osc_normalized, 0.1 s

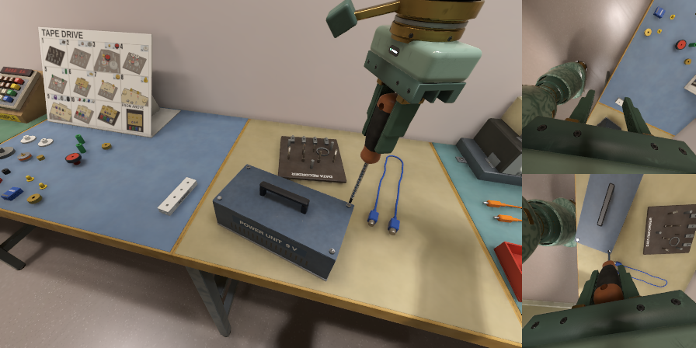R 468 -163 1080, 0 1 -100, 100 8 0, 32. L 439 361 1123, -1 -1 -100, 100 0 -1, 50. Base. Head 0 43. Camera 205 0 1252, 73 0 -68, 0 -100 0

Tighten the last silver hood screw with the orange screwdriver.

[-0.004, 0.001, 0.000, -0.007, -0.005, 0.322, 1.00, 0.000, 0.000, 0.000, 0.000, 0.000, 0.000, 0.09, 0.000, 0.000, 0.000, 0.000, 0.000]
